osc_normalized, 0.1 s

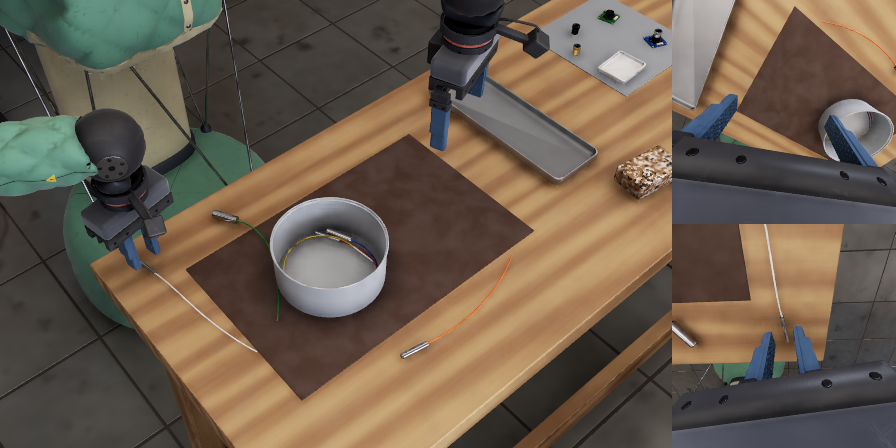R 560 -279 31, 0 0 -100, 19 -98 0, 25. L 748 131 179, 0 0 -100, 35 -94 -1, 110. Camera 1296 -510 922, -51 40 -76, 63 77 -2

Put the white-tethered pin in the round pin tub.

[-0.002, -0.002, -0.040, 0.000, 0.000, 0.000, 0.55, 0.000, 0.000, 0.000, 0.000, 0.000, 0.000, -1.00]
